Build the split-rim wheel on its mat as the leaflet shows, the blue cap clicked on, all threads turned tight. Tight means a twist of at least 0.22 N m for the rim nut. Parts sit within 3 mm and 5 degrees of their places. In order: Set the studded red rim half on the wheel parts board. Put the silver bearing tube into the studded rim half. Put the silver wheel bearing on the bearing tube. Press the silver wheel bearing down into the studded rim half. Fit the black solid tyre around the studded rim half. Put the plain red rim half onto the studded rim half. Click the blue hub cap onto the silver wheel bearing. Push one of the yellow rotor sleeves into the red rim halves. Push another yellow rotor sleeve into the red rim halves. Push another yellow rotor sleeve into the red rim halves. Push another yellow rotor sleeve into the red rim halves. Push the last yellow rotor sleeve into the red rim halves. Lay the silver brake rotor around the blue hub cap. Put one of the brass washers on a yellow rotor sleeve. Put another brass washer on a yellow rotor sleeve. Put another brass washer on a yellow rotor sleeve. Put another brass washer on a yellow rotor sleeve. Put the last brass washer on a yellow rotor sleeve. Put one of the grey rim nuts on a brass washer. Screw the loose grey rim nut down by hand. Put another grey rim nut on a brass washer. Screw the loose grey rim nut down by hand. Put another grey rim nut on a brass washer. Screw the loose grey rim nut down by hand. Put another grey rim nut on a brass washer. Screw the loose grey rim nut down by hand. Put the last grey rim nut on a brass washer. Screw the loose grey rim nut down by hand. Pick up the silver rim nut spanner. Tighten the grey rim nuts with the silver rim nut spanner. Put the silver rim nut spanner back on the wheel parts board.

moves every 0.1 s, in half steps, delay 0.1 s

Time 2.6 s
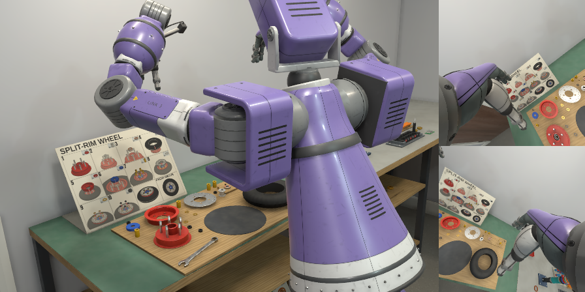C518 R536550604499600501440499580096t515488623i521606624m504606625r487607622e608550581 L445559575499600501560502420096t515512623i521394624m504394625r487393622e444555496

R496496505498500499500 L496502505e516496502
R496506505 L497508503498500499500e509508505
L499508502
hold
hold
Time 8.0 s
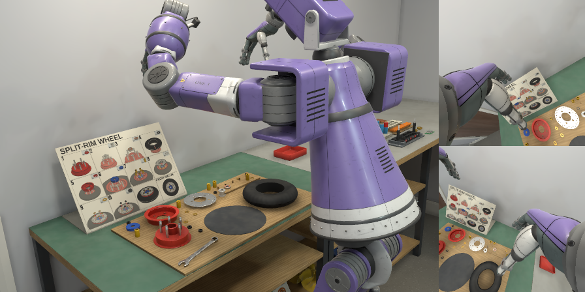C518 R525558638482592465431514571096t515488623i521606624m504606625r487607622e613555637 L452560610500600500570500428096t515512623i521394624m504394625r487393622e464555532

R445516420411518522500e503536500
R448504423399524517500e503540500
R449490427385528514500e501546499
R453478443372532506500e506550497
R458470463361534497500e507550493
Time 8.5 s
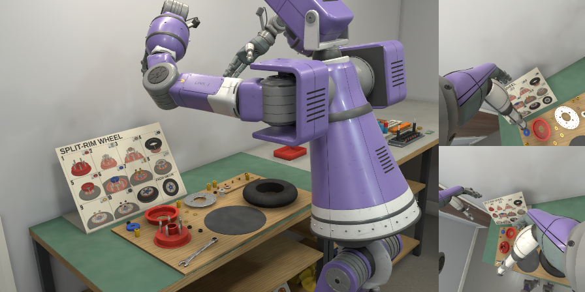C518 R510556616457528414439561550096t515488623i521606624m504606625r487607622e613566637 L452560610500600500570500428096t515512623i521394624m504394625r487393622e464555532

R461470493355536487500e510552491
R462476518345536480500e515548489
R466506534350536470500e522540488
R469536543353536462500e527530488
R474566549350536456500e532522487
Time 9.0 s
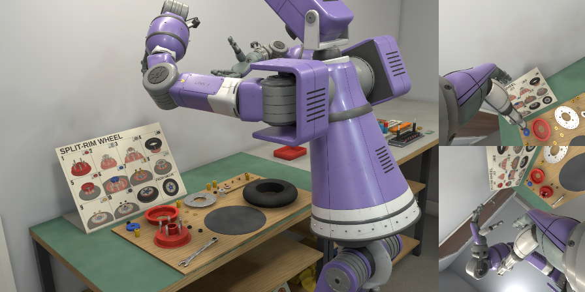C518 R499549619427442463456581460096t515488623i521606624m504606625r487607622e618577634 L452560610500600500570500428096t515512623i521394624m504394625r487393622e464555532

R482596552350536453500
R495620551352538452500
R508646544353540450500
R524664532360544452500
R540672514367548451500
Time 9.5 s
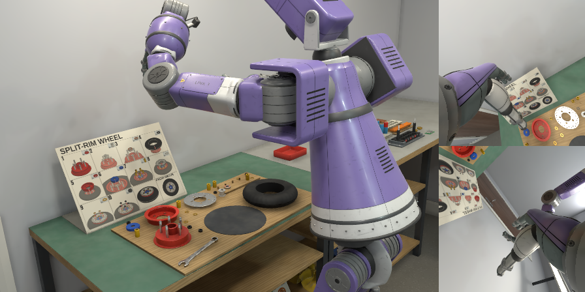C518 R497581635414494550450500413096t515488623i521606624m504606625r487607622e625582630 L452560610500600500570500428096t515512623i521394624m504394625r487393622e464555532

R558674495376552451500e527504488
R572666480386554453500e526500490
R580648469403554457500e523502490
R588638457411554457500e520502489
R588618451424550459500e519502491
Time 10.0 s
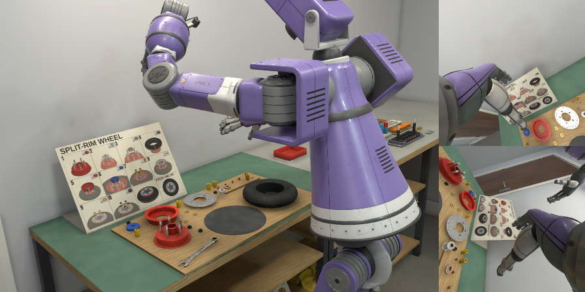C518 R516628631456579543410465474096t515488623i521606624m504606625r487607622e632583627 L452560610500600500570500428096t515512623i521394624m504394625r487393622e464555532

R583594451438544462500e514500492
R576578452449540465500e512500495
R565556459461534473500
R551542467471526478500
R535526476481518482500
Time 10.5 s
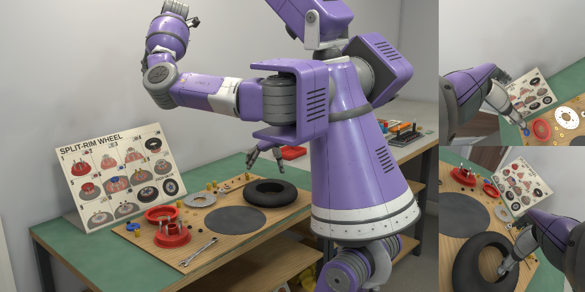C518 R538650617494600506403492522096t515488623i521606624m504606625r487607622e636583625 L452560610500600500570500428096t515512623i521394624m504394625r487393622e464555532

R518512487491508490500
R507504496
hold
R500500500500500500500
hold
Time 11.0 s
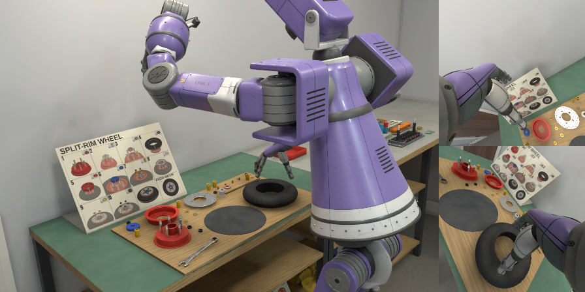C518 R542653615500600500404500528096t515488623i521606624m504606625r487607622e636583625 L452560610500600500570500428096t515512623i521394624m504394625r487393622e464555532

hold
L493510498
L482530495501498501500
L466558490503498503500
L453588481504498504500e475556449
L445612469505498506500e473568430
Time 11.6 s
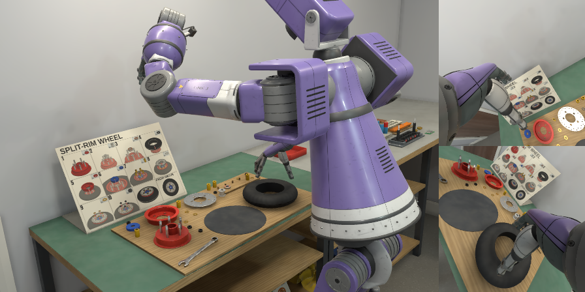C518 R542653615500600500404500527096t515488623i521606624m504606625r487607622e636584625 L446571609498600502571503429096t515512623i521394624m504394625r487393622e461563526

L447638454505500509500e475580411
L458656440502502509500e483584396
L473670427501506507500e490580384
L494668413500512506500e501568374
L518664399497516503500e509554369
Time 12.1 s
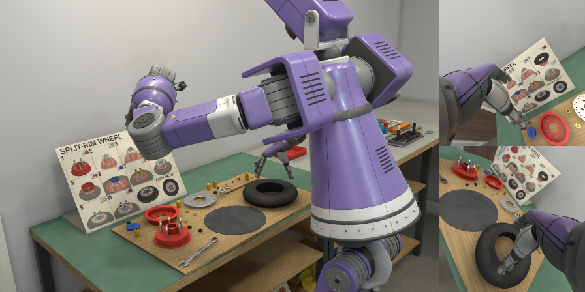C518 R542653615500600500404500527096t515488623i521606624m504606625r487607622e636584625 L436611592491599504567509427096t515512623i521394624m504394625r487393622e457583498

L541654391496518498500e518538372
L557634393495520494500e523520383
L568614397495520491500e524504393
L572590407495518491500
L567568422496516490500
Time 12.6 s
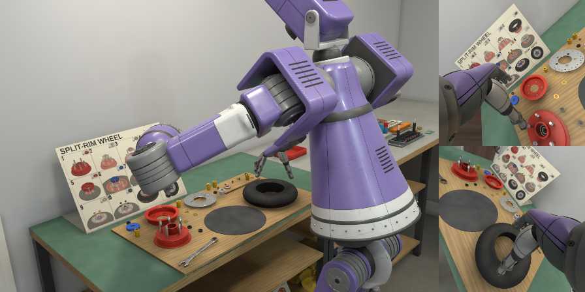C518 R542653615500600500404500527096t515488623i521606624m504606625r487607622e636584625 L451645565495600501554504416096t515512623i521394624m504394625r487393622e463588468

L552544441496512490500
L533526464497508494500
L513510485
L503502497499500499500
hold
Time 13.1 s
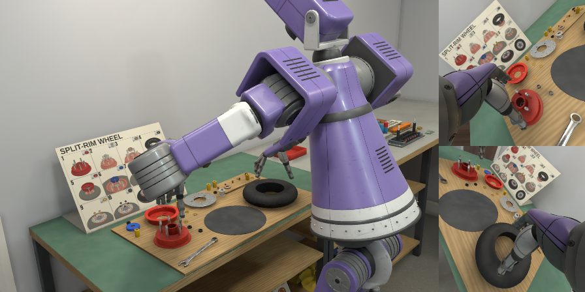C518 R542653615500600500404500527096t515488623i521606624m504606625r487607622e636584625 L459651556500600500548500413096t515512623i521394624m504394625r487393622e465586461

hold
Li500499500
Lt500505498i500493497m500497498r500499500
Lt500513494i500487493m500489494r500493496
Lt501519489i500481488m500485491r500487492
Lt500518487i500482486m500480485r500484489
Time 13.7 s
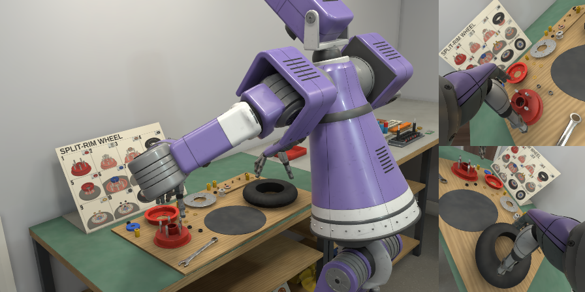C518 R542653615500600500404500527096t515488623i521606624m504606625r487607622e636584625 L459651556500600500549500413096t516524618i521383619m504384620r487387618e465586461

Lt498512490i500488489m500486489r500484488
Lt499505494i500493492m500491492
Lt500503496r500493494
Lm500499499
Lt500495505i500505505m500505505r500506505
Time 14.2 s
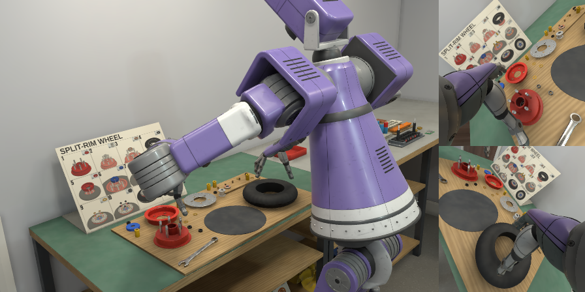C518 R542653615500600500404500527096t515488623i521606624m504606625r487607622e636584625 L459651556500600500549500413096t515536606i521371607m504370608r487370605e465586461

Lt500488509i500511509m500511509r500512510
Lt500489509i500511509m500512510
Lt500491506i500503501m500502500r500504503
Lt500506496i500499500m500501501r500502501
Lt500503498i500502502m500502502
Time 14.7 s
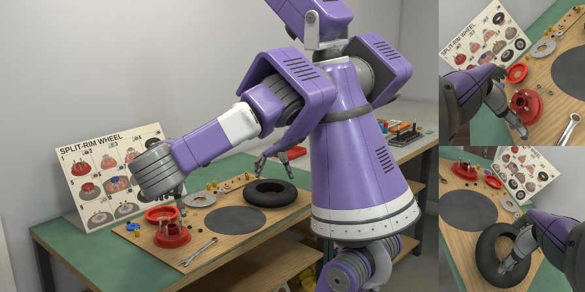C518 R542653615500600500404500527096t515488623i521606624m504606625r487607622e636584625 L459651556500600500549500413096t515525616i521379614m504379615r487380614e465586461

Lt500502499i500503503r500502501
Li500504503m500503502
Lt500497501
Lt500496502
Lt500484506i500510504m500506501
Lt500501500i500500499m500501500
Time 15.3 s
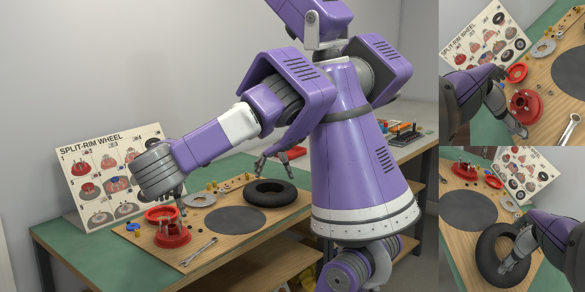C518 R542653615500600500404500527096t515488623i521606624m504606625r487607622e636584625 L459651556500600500549500413096t515521617i521385619m504384619r487382615e465586461

L500510500t500502500i500498499m500499500
L500534500t500506498
L500550500
L500546500
L500532500
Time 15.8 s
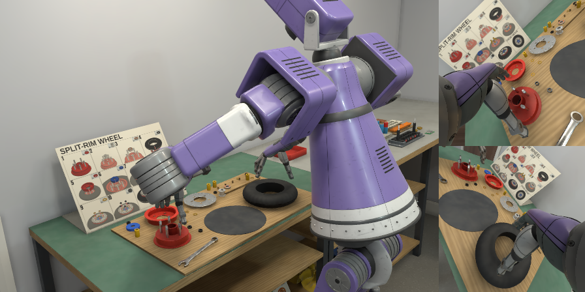C518 R542653615500600500404500527096t515488623i521606624m504606625r487607622e636584625 L459659556500600500549500413096t515523617i521383618m504383619r487382615e466590462

hold
hold
L500500500
hold
L499506501
L490520507
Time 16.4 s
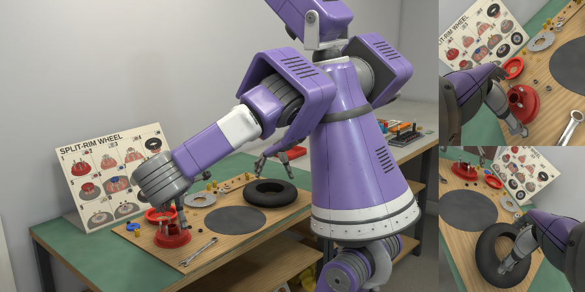C518 R542653615500600500404500527096t515488623i521606624m504606625r487607622e636584625 L459662556500600500549500413096t515523617i521383618m504383619r487382615e466591463

L487536509
L491550508
L497554503
L500548500
L501536499
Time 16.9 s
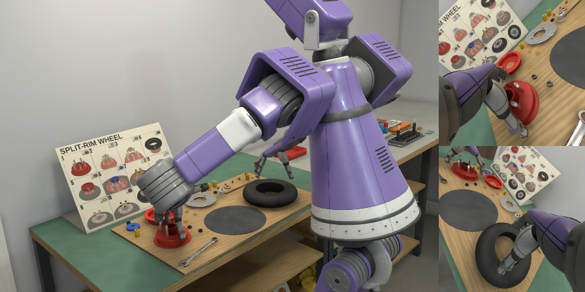C518 R542653615500600500404500527096t515488623i521606624m504606625r487607622e636584625 L457673558500600500549500413096t515523617i521383618m504383619r487382615e468597466

L500520500
hold
L500500500
hold
Lt500496502i500505503m500505503r500504503
Lt500490506i500511506m500510506r500510506
Lt500489506i500512507m500512506r500512506
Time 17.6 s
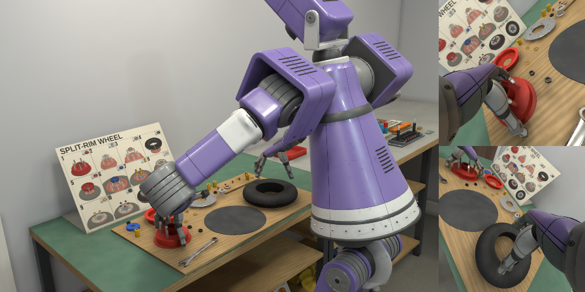C518 R542653615500600500404500527096t515488623i521606624m504606625r487607622e636584625 L457676558500600500549500413096t515521618i521385619m504385621r487384617e469598467

Li500512505m500512503r500512504
Lt500501499i500511503m500501500r500511501
Lt500490503i500502501m500501500r500503500
Li500499500m500498500r500499500
Lt500486504i500501501m500504501r500500501
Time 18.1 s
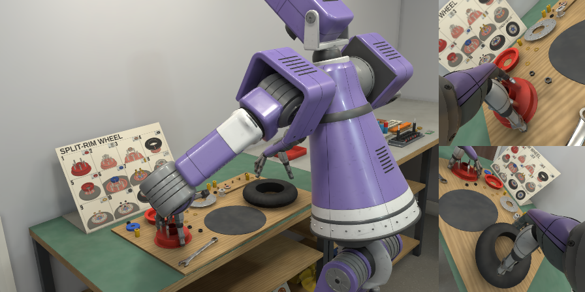C518 R542653615500600500404500527096t515488623i521606624m504606625r487607622e636584625 L457676558500600500549500413096t515514622i521394624m504393624r488399621e469598466

Lt500489503i500507502m500504501r500502500
Lt500490503
hold
L499500501
hold
L499498501
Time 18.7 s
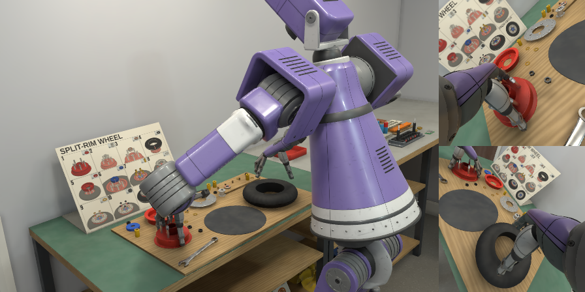C518 R542653615500600500404500527096t515488623i521606624m504606625r487607622e636584625 L457675557500600500549500413096t515513623i521394624m504395625r487400621e469598466

L499496501
L500494500i499505502r500502501
L500492500t499489503
Lt499489503i499507503m500503501r500503501
L499496501t499488503i499508503m500504501r501502500
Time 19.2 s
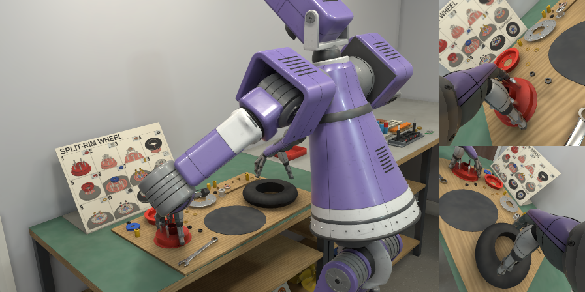C518 R542653615500600500404500527096t515488623i521606624m504606625r487607622e636584625 L457674558500600500549500413096t515512623i521394624m504395625r487400622e469598466

Lt499487503i499508502
Lt499485503i499508502r501502500
Lt500484503i499509502m501504500r500503500
Lt500482504
Lt501481504
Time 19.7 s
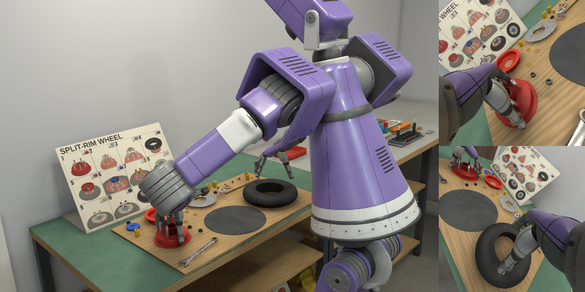C518 R542653615500600500404500527096t515488623i521606624m504606625r487607622e636584625 L457674558500600500549500413096t514512623i521396625m504397626r487401622e468598466

L501498499t501479504i499509502m500503500r501500500
Lt501477504
L500498500
Lt501476505i499511503m500504501r500502501
Lt501475504m500505500r500503501
L500498500t501473504i499512503
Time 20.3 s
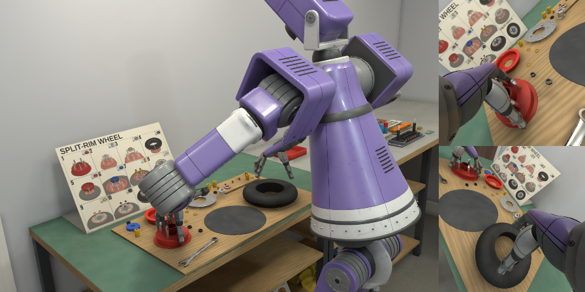C518 R542653615500600500404500527096t515488623i521606624m504606625r487607622e636584625 L457674558500600500549500413096t515512623i521396625m504397626r488401622e468597466

L500498500
Lt500471504i499513503m500506500r500504500
hold
Lt500469504i499515504m500507501
L500496500t500467504r501502501
hold
Lt499465504i499516504m501508501r501504501
Lt499465504i499518504m501509501r501505501
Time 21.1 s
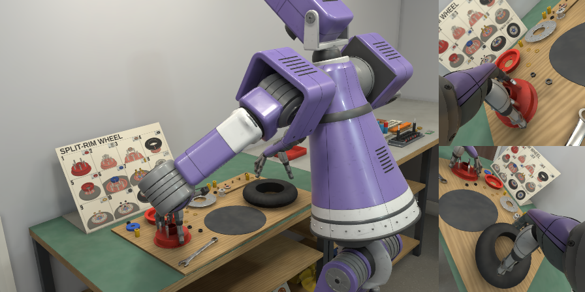C518 R542653615500600500404500527096t515488623i521606624m504606625r487607622e636584625 L457673557500600500549500413096t515510624i521396625m504397626r487400622e468597466

Lt499464503m501510501
Lt500463503i499519504r501506501
hold
hold
L500496500
hold
L500496500
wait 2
L500486500
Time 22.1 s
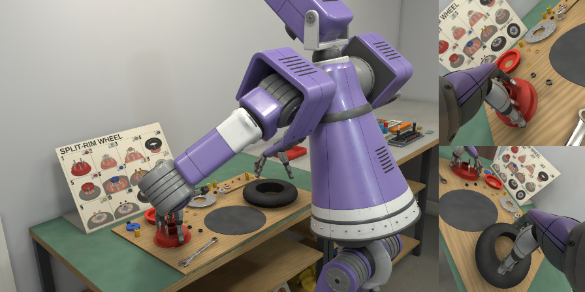C518 R542653615500600500404500527096t515488623i521606624m504606625r487607622e636584625 L457673558500600500549500413096t515509624i521396625m504396626r487400622e468597466

L500474500e492482497
L504466502500502500500
L514466506500504500500m500511501
L537478520500512500500
L562492535500520500500
